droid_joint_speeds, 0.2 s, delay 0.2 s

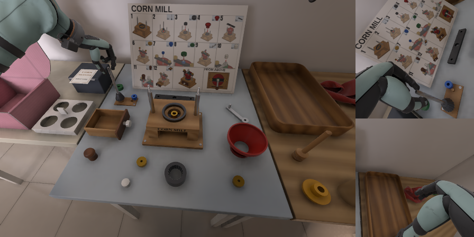R joints 149 62 -104 73 -139 133 -143, 600 -276 344, 0 0 -100, 54 -84 0, 81, tips 13 -10 103, 18 89 104, 3 90 105. L joints 87 63 -42 81 109 -89 27, 668 229 142, 0 0 -100, -83 56 0, 9, tips 13 -24 105, 13 -54 105, 5 -37 63. Torso joints 126. Base. Camera 235 1 404, 65 1 -76, 1 -100 0

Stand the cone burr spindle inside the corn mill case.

[0.00, 0.00, 0.00, 0.00, 0.00, 0.00, 0.00, 0.00, 0.000, 0.000, 0.000, 0.000, 0.000, 0.000, 0.000, 0.000, 0.000, 0.00, 0.00, 0.00, 0.00, 0.00, 0.00, 0.00, 1.00, 0.000, -0.021, 0.000, 0.006, 0.018, 0.001, 0.000, 0.000, 0.000, 0.000, 0.000, 0.000, 0.00]
